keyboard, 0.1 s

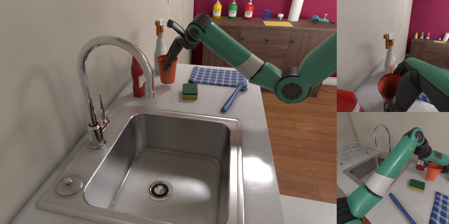R -4 396 1010, -49 86 10, 15 -3 99, 78, tips 21 9 153, 30 108 155, 6 106 154. Camera 687, 0 55 84, 100 1 0

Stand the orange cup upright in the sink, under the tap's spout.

> a1 r5 s3 x15
